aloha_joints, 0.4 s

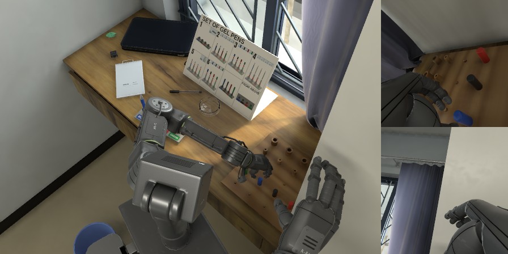R joints 55 143 14 123 -6 21 -153, 236 -121 1640, 53 74 -42, 65 -3 76, 81, tips 13 -10 103, 18 89 104, 3 90 105, -11 90 102, -24 88 86. L joints 46 61 -75 124 30 -56 54, 445 182 954, 0 0 -100, -94 33 0, 27, tips 12 -20 104, 20 -59 105, 5 -59 105, -8 -34 55, -18 -33 50. Torso joints 843. Base. Camera 5 -276 2165, 22 53 -82, 87 -49 -8
[0.805, 1.067, -1.307, 2.157, 0.528, -0.985, 0.934, 0.33, 0.012, -0.020, 0.104, 0.020, -0.059, 0.105, 0.005, -0.059, 0.105, -0.008, -0.034, 0.055, -0.018, -0.033, 0.050, 0.952, 2.497, 0.245, 2.152, -0.105, 0.374, -2.674, 1.00, 0.013, -0.010, 0.103, 0.018, 0.089, 0.104, 0.003, 0.090, 0.105, -0.011, 0.090, 0.102, -0.024, 0.088, 0.086, 0.843, 0.000, 0.000, 0.000]

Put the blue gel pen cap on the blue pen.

[0.769, 1.037, -1.319, 2.108, 0.478, -0.951, 0.944, 0.33, 0.012, -0.019, 0.104, 0.020, -0.059, 0.105, 0.005, -0.059, 0.105, -0.008, -0.034, 0.055, -0.018, -0.033, 0.050, 0.952, 2.497, 0.245, 2.152, -0.105, 0.374, -2.673, 1.00, 0.013, -0.010, 0.103, 0.018, 0.089, 0.104, 0.003, 0.090, 0.105, -0.011, 0.090, 0.102, -0.024, 0.088, 0.086, 0.843, 0.000, 0.000, 0.000]
